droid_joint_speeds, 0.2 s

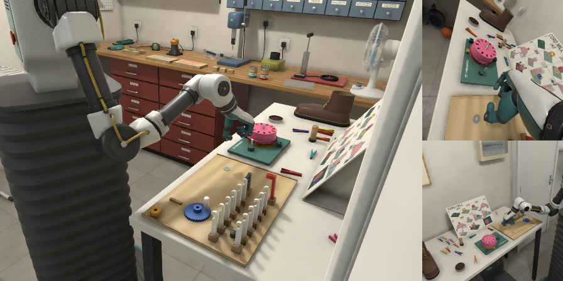R joints 1 21 116 13 -80 15, 439 -324 98, -1 -1 -100, 99 -11 -1, 20, tips 16 22 106, 17 70 107, 6 44 73, -10 40 65, -21 39 59. Torso joints 459. Base. Camera -174 -976 535, 55 71 -45, 80 -59 5

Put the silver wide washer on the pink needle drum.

[-0.67, 0.32, 0.11, 0.08, 0.62, 0.25, 0.81, 0.000, 0.000, 0.000, 0.000, 0.000, 0.000, 0.000, 0.000, 0.000, 0.000, 0.000, 0.006, 0.000, 0.000, 0.000, 0.000, 0.000, 0.000, 0.00]
